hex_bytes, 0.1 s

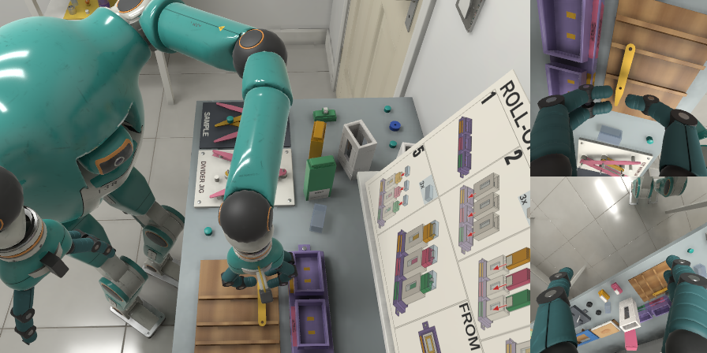R -283 613 244, 0 100 0, 49 0 87, 126, tips 0 -75 146, 12 74 147, -12 74 147. L -11 768 317, 8 100 1, -98 8 -20, 15, tips 0 17 130, 12 -15 131, -12 -16 131. Base. Camera 823, 0 81 58, 100 1 0

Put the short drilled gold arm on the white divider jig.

80080080080080080000080080080080080080080080080082A8058518117EE8A3DFC800800800800800800800800800800800800
